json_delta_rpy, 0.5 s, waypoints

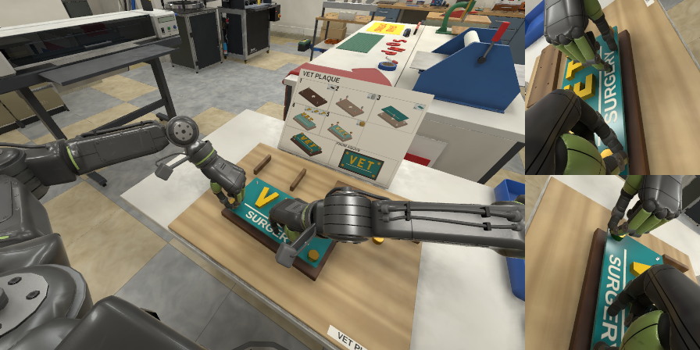R 349 94 71, 2 1 -100, 49 87 2, 18, tips 15 24 124, 15 71 126, 6 44 74, -10 40 66, -21 39 60. L 381 253 74, -1 0 -100, -9 100 0, 0, tips 18 -40 122, 18 -51 121, 6 -44 66, -10 -42 58, -21 -40 53. Base. Camera 91 35 529, 66 29 -70, 40 -92 0

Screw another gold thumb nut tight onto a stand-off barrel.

{"right": {"position": {"x": 1.3, "y": -3.3, "z": -15.9}, "rotation": {"roll": -0.5, "pitch": 0.5, "yaw": 0.0}, "grip": 0.26, "thumb": {"thumb_x": 0.0, "thumb_y": -6.1, "thumb_z": 1.0}, "index": {"index_x": 0.3, "index_y": 1.0, "index_z": 0.4}, "middle": {"middle_x": -0.1, "middle_y": 0.0, "middle_z": 0.1}, "ring": {"ring_x": 0.0, "ring_y": 0.0, "ring_z": 0.1}, "little": {"little_x": 0.2, "little_y": 0.0, "little_z": 0.1}}, "left": {"position": {"x": 9.9, "y": 1.7, "z": -1.0}, "rotation": {"roll": 0.2, "pitch": -0.9, "yaw": 0.4}, "grip": 0.24, "thumb": {"thumb_x": -3.0, "thumb_y": 18.7, "thumb_z": 2.5}, "index": {"index_x": -3.0, "index_y": -23.4, "index_z": 4.0}, "middle": {"middle_x": 0.0, "middle_y": 1.1, "middle_z": 7.9}, "ring": {"ring_x": 0.4, "ring_y": 1.8, "ring_z": 8.2}, "little": {"little_x": 0.5, "little_y": 1.6, "little_z": 6.2}}, "base": {"forward": 0.1, "left": 0.0, "turn_left": 0.0}}
